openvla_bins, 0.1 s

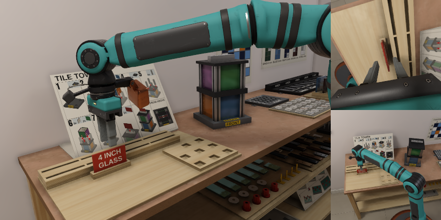R -157 81 731, 6 96 27, -62 -18 77, 40. Base. Camera 371, -5 -96 -27

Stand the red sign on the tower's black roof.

128 128 128 128 128 128 92 128 128 128
